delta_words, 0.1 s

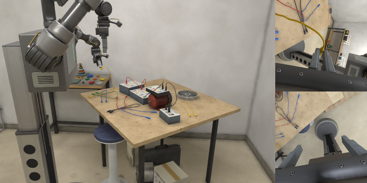R -180 185 1226, 0 100 0, 10 0 -99, 110. L -298 412 1740, 32 51 -80, -1 -84 -53, 10. Base. Camera 709, 0 34 94, 100 0 0

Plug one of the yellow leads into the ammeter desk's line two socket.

R right 0 L right 16 up 41 near 10 tipnear 4 cw 3 tipright 10 close 10 B500500500
